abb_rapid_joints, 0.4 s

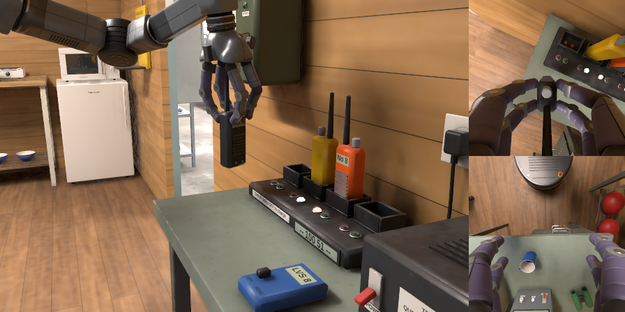R joints 92 26 -83 99 93 -98 -17, 617 17 282, 0 0 -100, 0 100 0, 151, tips 22 -87 176, 22 87 176, -22 87 176, -22 -87 176. L joints -41 62 64 90 -121 107 -6, 360 743 210, -6 15 -99, 92 39 1, 29, tips 22 24 175, 22 -25 175, -22 -24 175, -22 25 175. Torso joints 665. Camera 1254 396 364, -90 35 -25, 37 93 -1
T_ROB_R: MoveAbsJ [91.8,25.6,-82.9,98.7,92.8,-97.6,-16.5], vmax, fine, tool0;
T_ROB_R: g_MoveTo 151.3;
T_ROB_R: Set_thumb [22.1,-87.4,176.0];
T_ROB_R: Set_index [22.1,87.2,176.1];
T_ROB_R: Set_middle [-22.1,87.2,176.1];
T_ROB_R: Set_ring [-22.1,-87.2,176.1];
T_ROB_L: MoveAbsJ [-41.0,62.3,63.9,90.3,-121.0,107.2,-6.0], vmax, fine, tool0;
T_ROB_L: g_MoveTo 29.4;
T_ROB_L: Set_thumb [22.1,24.0,175.3];
T_ROB_L: Set_index [22.1,-24.6,175.1];
T_ROB_L: Set_middle [-22.1,-23.6,175.3];
T_ROB_L: Set_ring [-22.1,25.0,175.0];
Set_torso [665.1];

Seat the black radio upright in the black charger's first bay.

T_ROB_R: MoveAbsJ [91.8,25.6,-82.9,98.8,92.9,-97.6,-16.5], vmax, fine, tool0;
T_ROB_L: MoveAbsJ [-34.9,72.1,56.3,73.8,-119.4,107.3,15.8], vmax, fine, tool0;
T_ROB_L: g_MoveTo 14.5;
T_ROB_L: Set_thumb [22.1,-0.1,165.3];
T_ROB_L: Set_index [22.1,9.4,160.1];
T_ROB_L: Set_middle [-22.1,10.4,159.3];
T_ROB_L: Set_ring [-22.1,-8.0,161.0];
